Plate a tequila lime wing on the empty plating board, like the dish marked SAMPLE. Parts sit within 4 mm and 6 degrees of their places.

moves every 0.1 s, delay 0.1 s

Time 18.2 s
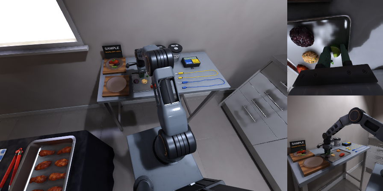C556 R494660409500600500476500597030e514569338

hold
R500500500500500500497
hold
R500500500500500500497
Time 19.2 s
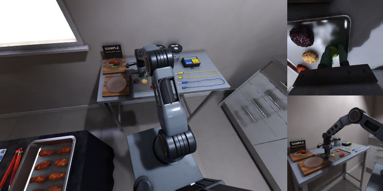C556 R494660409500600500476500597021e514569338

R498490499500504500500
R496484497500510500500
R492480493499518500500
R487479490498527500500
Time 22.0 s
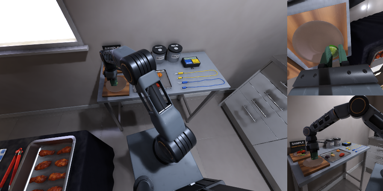C556 R449644372502597475507475403021e495562323

R500500500
hold
hold
R500503500
R500506499
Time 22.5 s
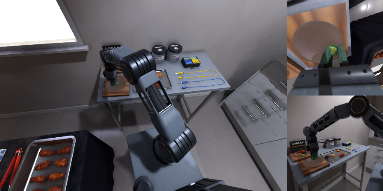C556 R448644372502597475507475403021e495563323

R501510499
R501514498
R501516499500499500500
R500515499
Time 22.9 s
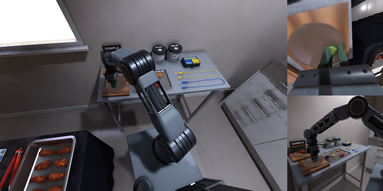C556 R449650372502597475507475403021e494564324

R500512500
R500509500
R500506500
R500504500
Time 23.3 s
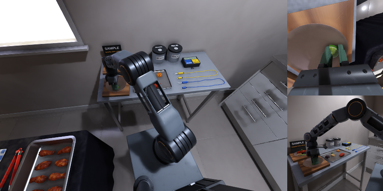C556 R449654372502597475508475403021e493566325

hold
hold
hold
R500500500500500500505
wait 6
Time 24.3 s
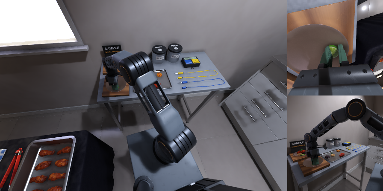C556 R449655372502597475508475403021e493566325

hold
hold
hold
R500499500
R500496501
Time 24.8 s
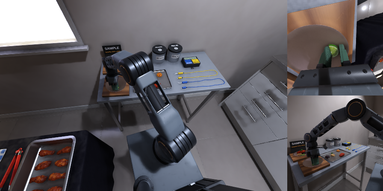C556 R449655372502597475508475403026e493566325

R502490503500501500500
R506483505501502501500
R513479509502504502500
R522477512504507502500
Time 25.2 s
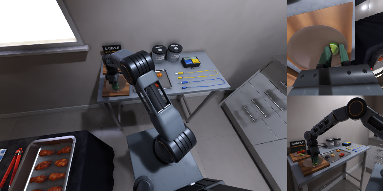C556 R451649373501597476506476403026e496563324

R532480515505511504500
R541484516506514505500
R547489518508516505500
R548493519508517506500
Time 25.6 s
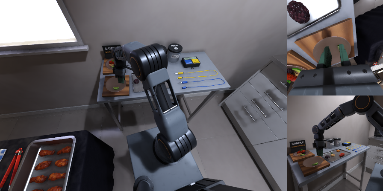C556 R466641380491598485489484402026e508553320

R548498519508516506500
R549502519508515505500
R544506517506513504500
R537511515504510503500
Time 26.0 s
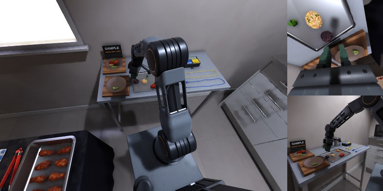C556 R487641389480598501467494406026e519549319

R527513511503506501500
R517510506502503500500
R508506502
R503503501
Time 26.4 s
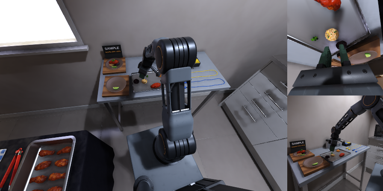C556 R497645393478597506459496409026e522550321

R501501500500500500500
R500500500
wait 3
R500503500500500500526
R500506500
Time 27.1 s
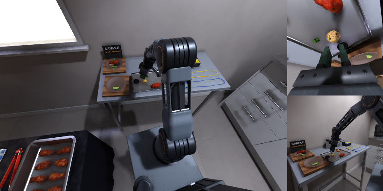C556 R498646393478597506459497409026e522550321

R499511500
R499514500
R500516500
R500515500
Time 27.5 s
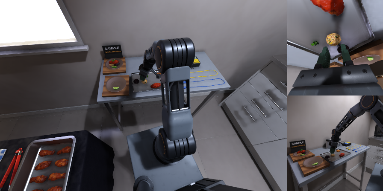C556 R498651393478597506459496409042e522552324

R500513500
R500510500
R500506500
R500503500
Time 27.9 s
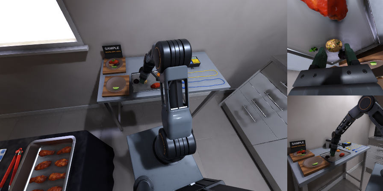C556 R498656393478597506459496409052e521554326

R500502500
hold
hold
hold
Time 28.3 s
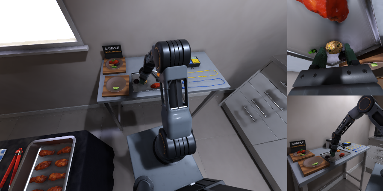C556 R498657393478597506459497409052e521554326

R500499500500500500497
hold
hold
R500500500500500500497
hold
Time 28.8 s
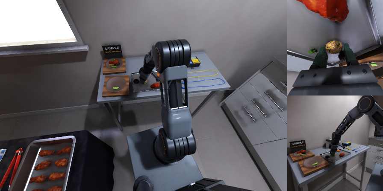C556 R498657393478597506459497409046e521554326

R500500500500500500497
hold
R500500500500500500497
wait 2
R500498500
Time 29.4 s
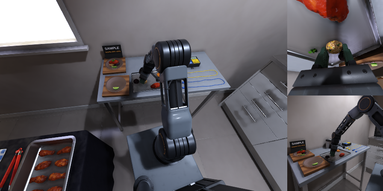C556 R498657393478597506459497409041e521554326

R500495500
R497489500
R491482499
R481477496
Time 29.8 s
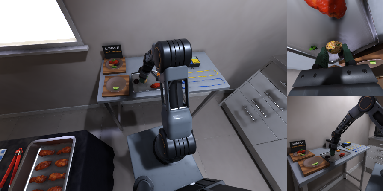C556 R496652393478597506459496409041e521552324

R470474494500501500497
R460476493
R453481491
R448485490500501500500
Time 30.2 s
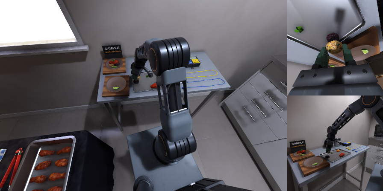C556 R480642389479597506458497409041e515550319

R446488490
R446493490500501501500
R446497490
R450501491
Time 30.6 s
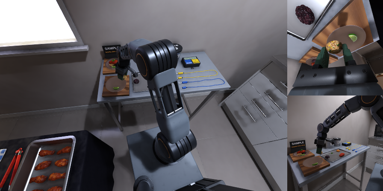C556 R455639385478597507457497410040e505552317

R458505492
R469508494500501500500
R481508496
R490506498
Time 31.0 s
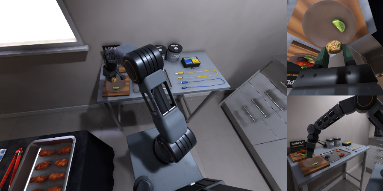C556 R441642382479597507456497410040e498556318

hold
hold
hold
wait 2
R500503500
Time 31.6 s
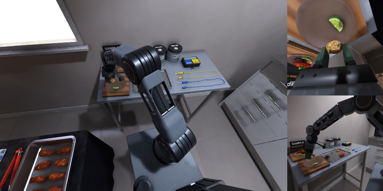C556 R440642382478597507456497410040e497557318

R500507500
R500511501
R501514501500499500500
R501516500
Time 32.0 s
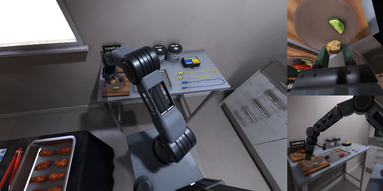C556 R440647382478597507456497410040e497558320

R500516500
R500513500
R500510500
R500506500
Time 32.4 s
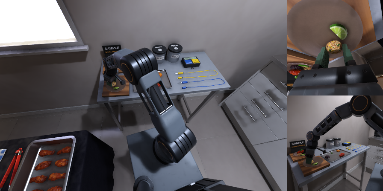C556 R440653382478597507457497410040e495561321

R500503500
R500501500
hold
hold
R500501500500500500508
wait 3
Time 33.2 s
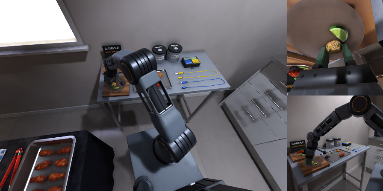C556 R440654382478597507457497410042e495561322

hold
hold
R500498500
R500495500
R503489501
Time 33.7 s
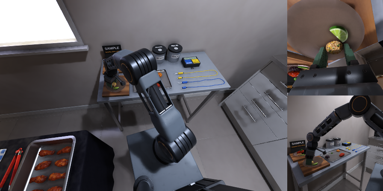C556 R440653382478597507457497410048e495561321

R508482502500498498500
R517478503499495495500
R528478506497492492500
R540481509496489488500
